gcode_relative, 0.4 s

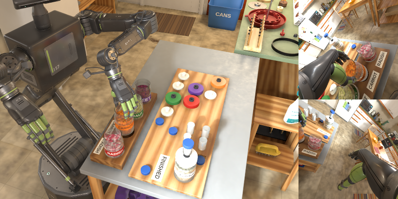R 359 -352 281, 0 0 -100, 100 0 0, 96, tips 15 -12 123, 21 106 124, 4 106 125, -13 107 122, -28 104 102. L 453 -41 163, 0 0 -100, -94 34 0, 63, tips 16 -9 125, 22 -86 125, 4 -88 125, -13 -82 122, -28 -82 109. Base. Camera 1018 -668 991, -42 61 -68, 83 56 0

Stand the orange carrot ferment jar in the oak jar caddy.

T2 G91 G1 X0.1 Y0.6 Z-25.7 A0.1 B-0.2 C0.0 S47.9
